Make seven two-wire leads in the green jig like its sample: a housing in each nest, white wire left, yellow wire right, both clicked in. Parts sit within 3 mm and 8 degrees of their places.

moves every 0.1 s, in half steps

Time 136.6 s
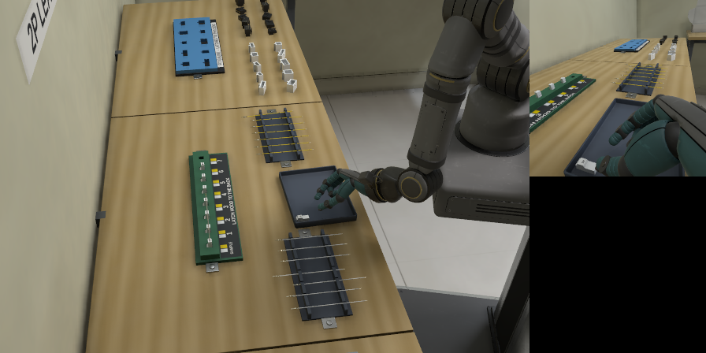C539 R529699476427567486481500598008t513525605i513554605m505537563e583595473

R458512495510500449500t500506500i500496500
R446516492511498437500t500506500i500495500
R450518492509498441500t500505500i501495500
R462518493506498454500t500506500i501495500
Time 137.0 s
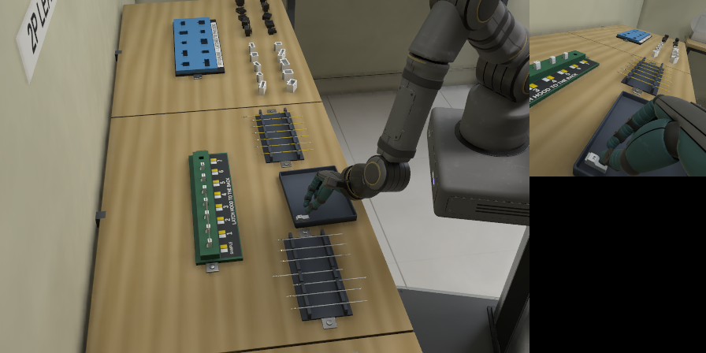C539 R522703475453588491481500598000t513533605i513548605m505537563e579594479

R480516496504498474500i501495500
R490512499t500502499
R496508504500498496500t501506498i501494498m500500498
R497504508t500505498m500500497
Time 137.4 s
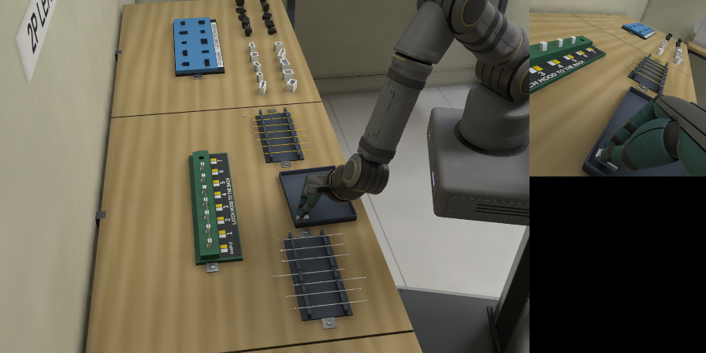C539 R519705474463593492481500598000t513535605i514545606m505537562e575596480

R497502514t500506498i500495498
R496500520m500500498
R496500522m500500498
R496500524
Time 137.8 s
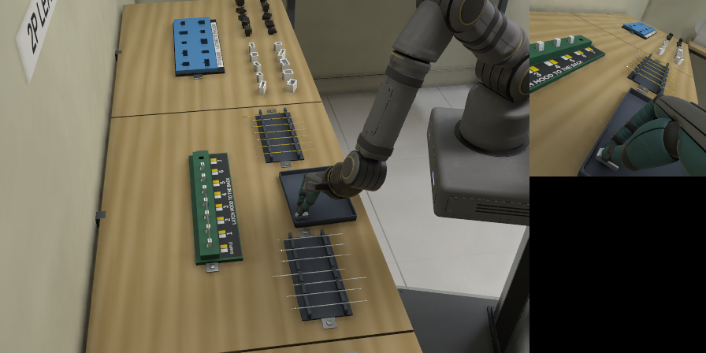C539 R519706477463593492480501598000t512536605i514545606m505537559e575596481

R497498518
R499496514500500502500m500500499
R509484511497500514500t500501499i500498499m500500501
R523474510494500528500t501494500i500505500m500500503
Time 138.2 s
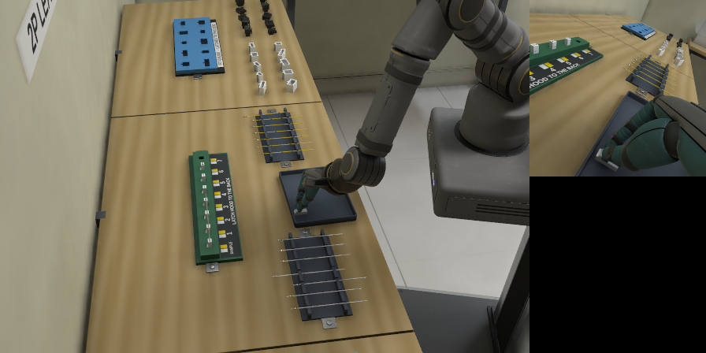C539 R519705479462592492480501598000t512536605i514545606m505537558e576595482

R539472511490500549500t501489500i499509500m500500504
R551478512487502561500t500490500i499509500
R547484510487500559500t500493500
R536488507488500545500
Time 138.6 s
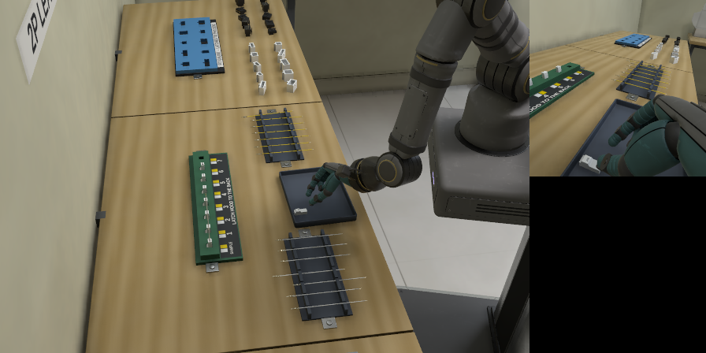C539 R526700481436575487480500598007t513526604i513553605m505537562e582593477

R520494504494500528500
hold
hold
hold
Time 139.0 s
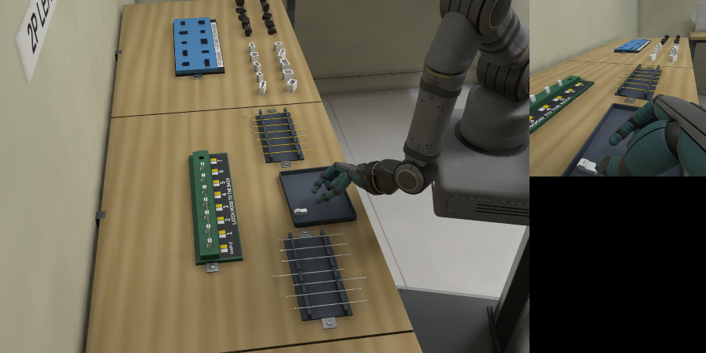C539 R528699481427567485480500598009t513525604i513554605m505537562e583594474

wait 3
R500500504
hold
hold
R498500504
hold
hold
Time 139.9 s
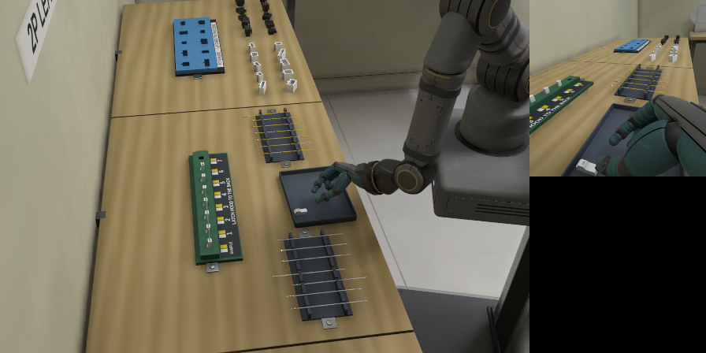C539 R528699481427567485480500598009t513525604i513554605m505537562e582594474

R492504499
R482512497
R466522493
R458532493500498500500
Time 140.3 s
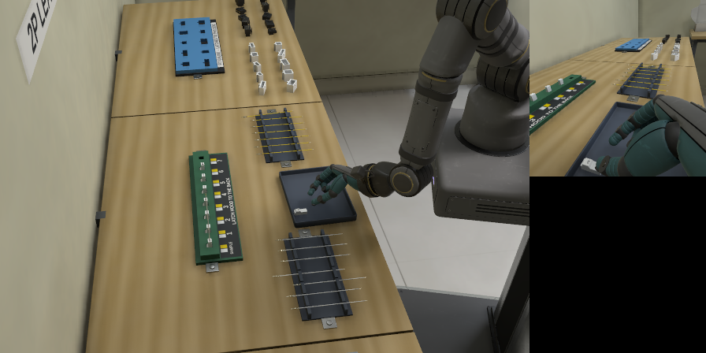C539 R525701481427567485480500598009t513525604i513554605m505537562e581596474

R460536493
R470534496t500502500i500497500
R484526499t500504499i500496499
R494518502t500502500i500498500
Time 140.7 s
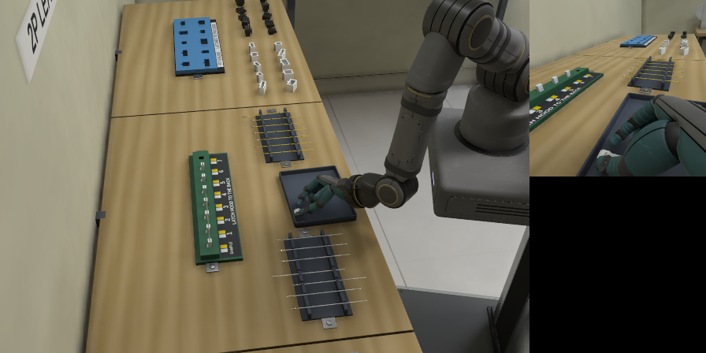C539 R520707480427567485480500598006t513526604i513552605m505537562e576602471

Rt500503499i500497499
Rt500500501i500501500
Ri500501500
Rt499500501i500499501
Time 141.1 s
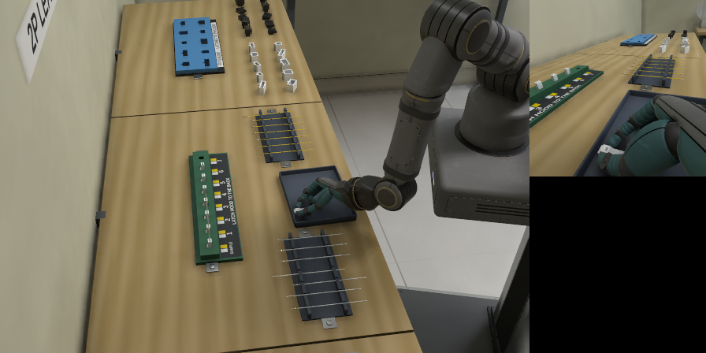C539 R519708480427567485480500598004t513528604i513551605m505537562e576603471

Rt499505500i500497501
Rt499506500i500495500
Rt499506500i501493500
Rt500503499i501495499
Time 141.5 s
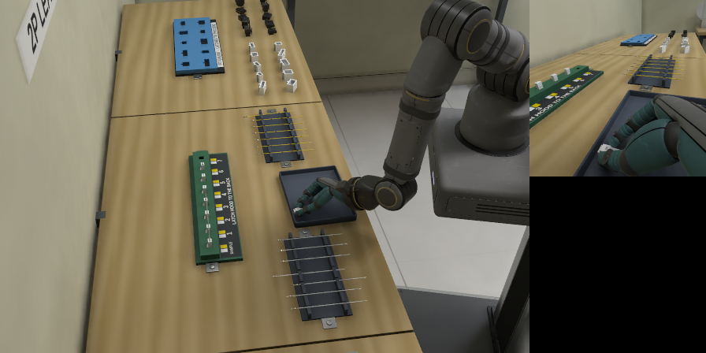C539 R519708480427567485480500598001t513530605i513550606m505537562e576603471

R498502502t500504498i501494498m500499498
Ri501494497m500500497
Ri500497498m500500497
Rm500500498
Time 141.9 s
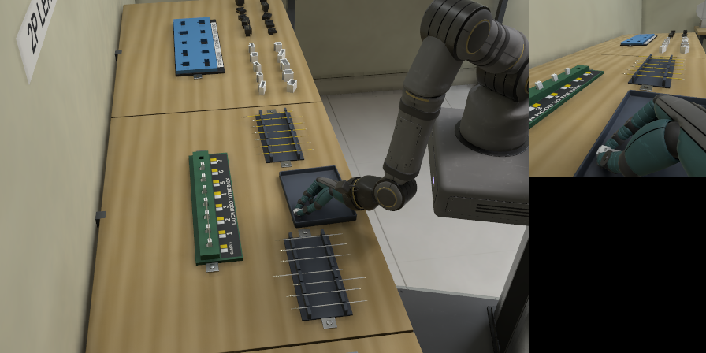C539 R519708480427567485480500598001t514529605i513547606m505537560e576603471

hold
hold
R500488502
R500476502500500498500
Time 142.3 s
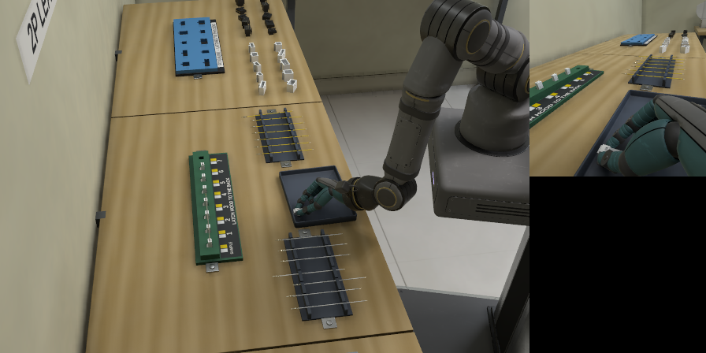C539 R519708480427567485480500598000t514529605i513548606m506537559e576603471

R494460506501496492500
R487452509504492480500
R472460520511484463500
R460474527516476445500
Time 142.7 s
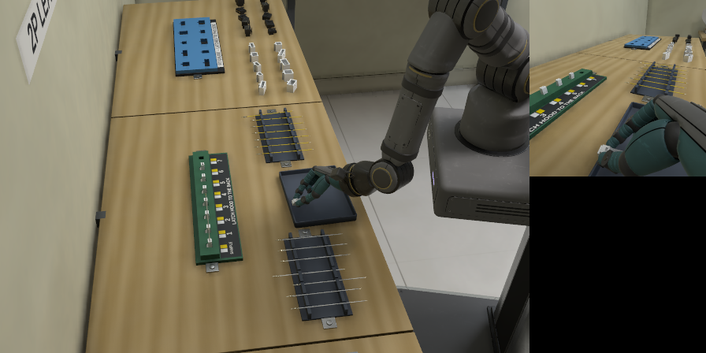C539 R518701481435574484476500597000t513530605i513548606m506537559e579595477

R449486530524470432500
R445492530528464426500
R444494528532462424500
R443496530536462425500
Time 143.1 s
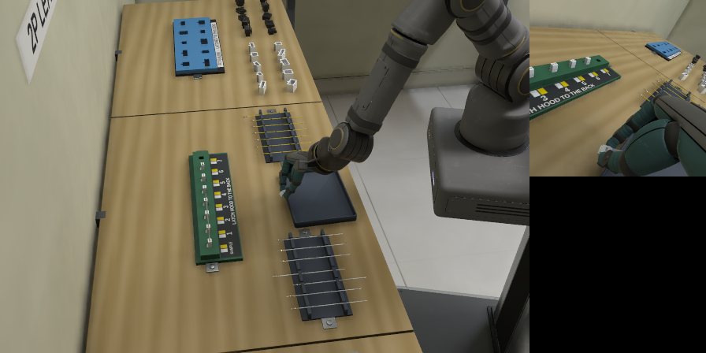C539 R510700486473596488458499591000t513530605i513548606m506537559e577592487

R446498528542462425500
R448500528544462427500
R450502524548462432500
R450504524551462436500
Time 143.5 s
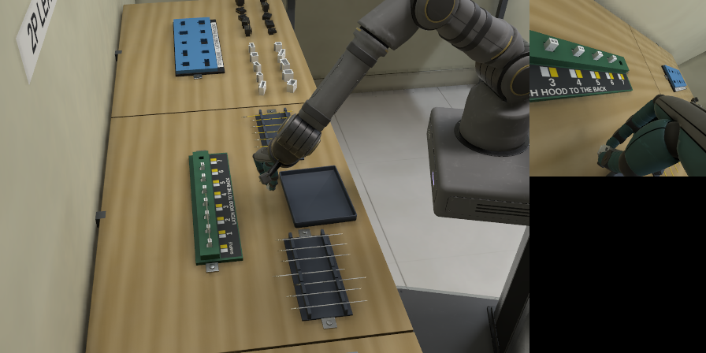C539 R502700491515598512439500579000t513530605i513548606m506537559e566601491

R452508522553464440500
R456512523552466448500
R467522517543474461500
R477530512530480474500
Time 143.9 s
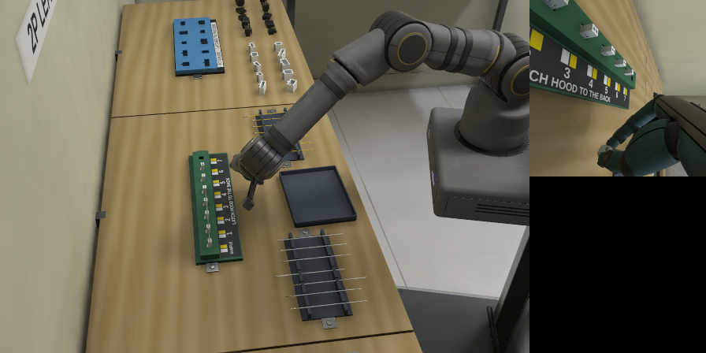C539 R495702496539580545425500566000t513530605i513548606m506537559e558619487

R487530507517490487500
R494524504
R498514502
hold
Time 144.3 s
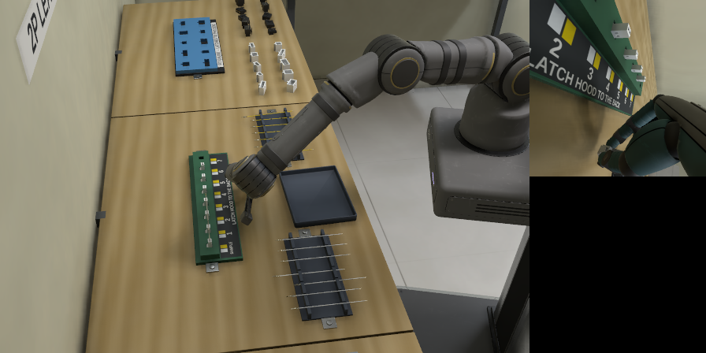C539 R494706497542574552422500563000t513530605i513548606m506537559e557628485

hold
hold
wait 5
R502500502
R502504502502500502500
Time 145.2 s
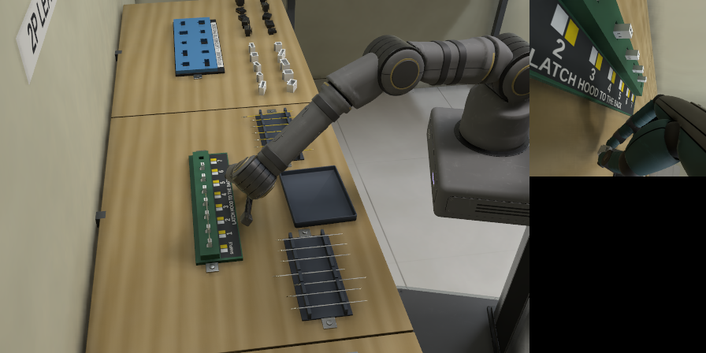C539 R494706497542574552422500562000t513530605i513548606m506537559e556628485

R500506502504500502500
R500508502504500502500t501504499i501497499m500500499
R500506502502500502500t500501500i500499500
Rt500499500i500501500m500500501
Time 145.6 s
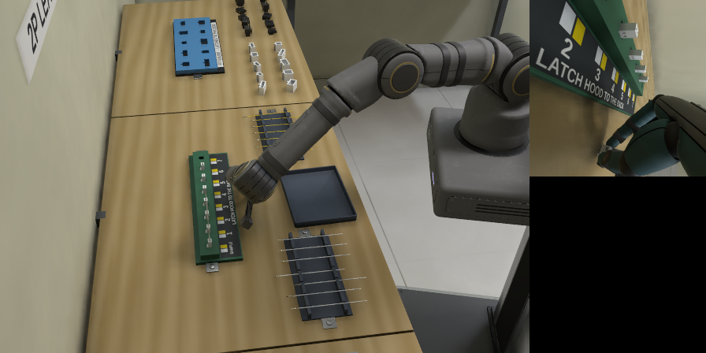C539 R494708497541574554422498563001t513529605i513549606m506537558e556629485

Rt500499500i500501500m500500501
Rt500498500i500502500
R500496502t500497500i499503500
R500490502500498500500t500495500i499505500
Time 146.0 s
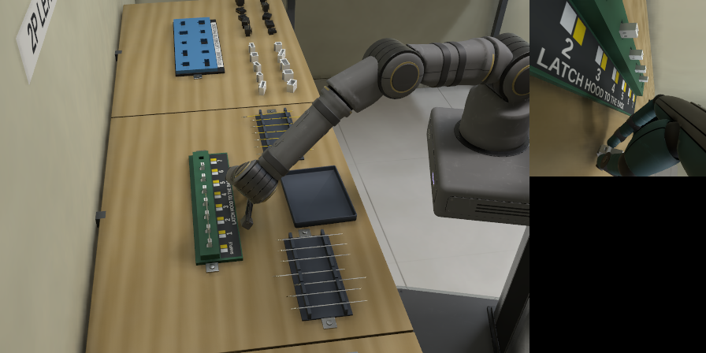C539 R494708497540574554422497562005t513527605i513551606m506537559e557629485

R502482502496490504500t500496500m500500502
R502476502492480505500t500498500
R504476504483460509500e527402512
R506482504477444512500m500500502
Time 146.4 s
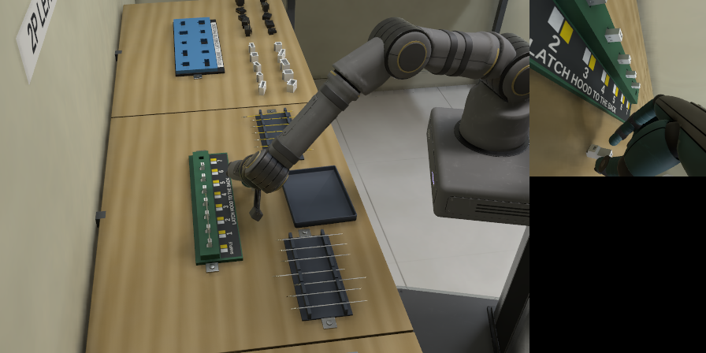C539 R493704497529578555413497550009t513524605i512555606m506537561e558620486

R507488507469430512500
R509492507465424509500
R509496507461420505500
R509498507460418501500
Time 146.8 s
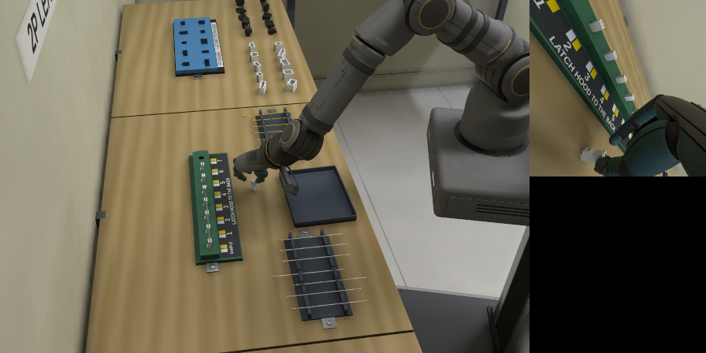C539 R493703498501589545400497507010t513524605i512555606m506537562e566602491

R511502507458418493500e519452588
R513506507461418487500e507476639
R511506509463420483500
R503500508463420483500
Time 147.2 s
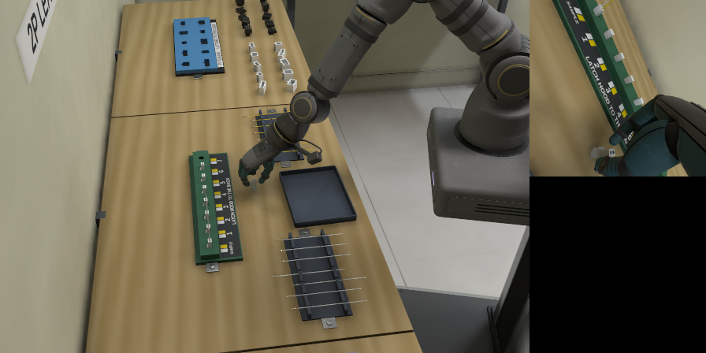C539 R495705498492597521408501461010t513524605i512555606m506537562e569596510

R497494508465422481500
R493492509469428482500
R493492509477442484500
R493494507483460489500
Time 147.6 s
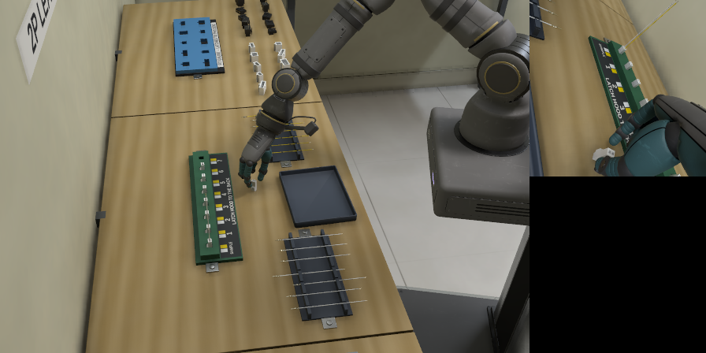C539 R495704498497600504429501430010t513524605i512555606m506537562e569604533

R496498504491478493500
hold
hold
hold
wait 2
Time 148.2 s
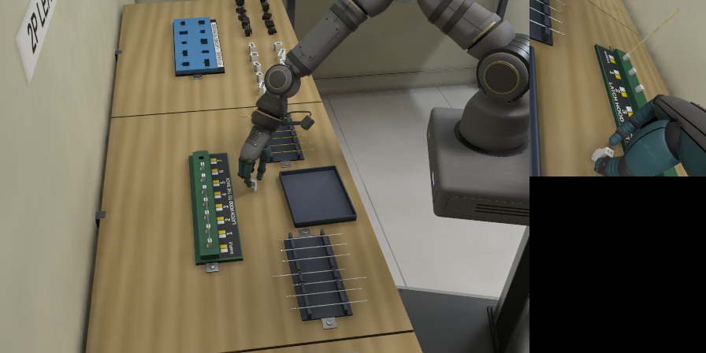C539 R495704499500600500436500423010t513524605i512555606m506537562e568608536

hold
R498500500
hold
hold
R500498500
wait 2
R500500500500494500500
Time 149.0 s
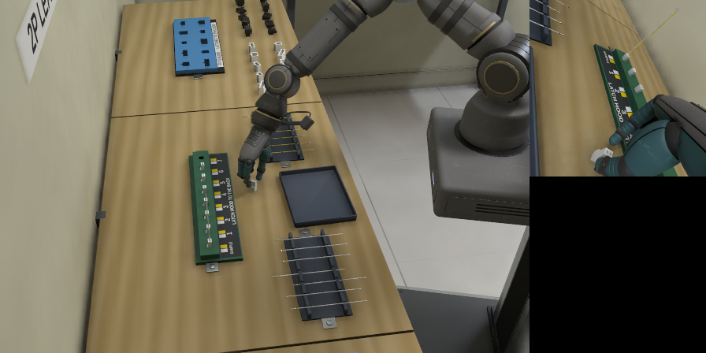C539 R495704498500600500436500423010t513524605i512555606m506537562e568608536

R500502502500488500500
R500502502500482500500
R500502504500478500500t500503499i501497499
R500502504500480500500
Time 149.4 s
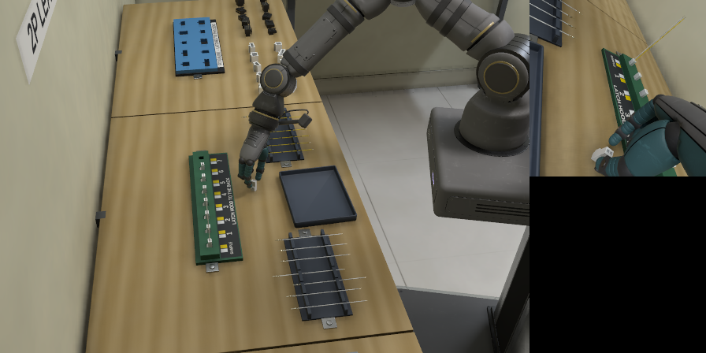C539 R494704499500600500444500417008t513525605i513553605m506537562e568610536

R500502502500482500500
R500502502i500499500
hold
hold
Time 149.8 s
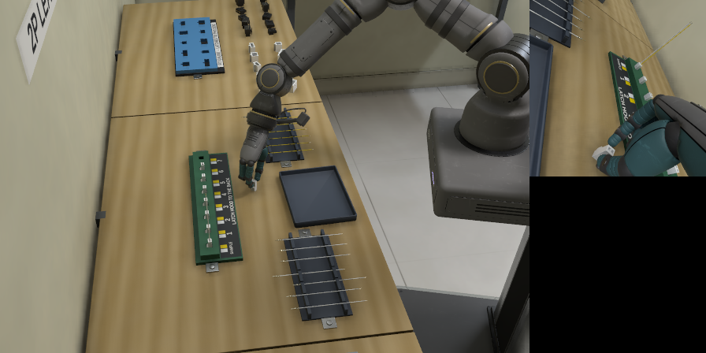C539 R494704499500600500449500414005t513527604i513552605m506537562e567612537

Rt500501500i500498500
Rt500503500i500496500
Ri500496500
Rt499503500i500495500
Rt500503500i501495500
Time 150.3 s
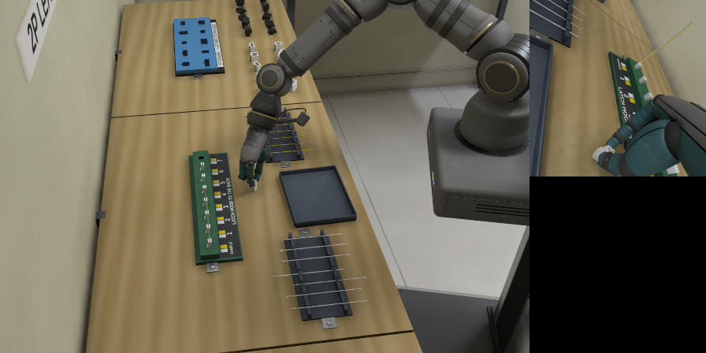C539 R494704499500600500449500414000t513529604i513547606m506537562e567612537

Rt500503500i501495500
Ri500497499
Rt500503499i500497498m500500498
Rt501506498i501494498m500500497
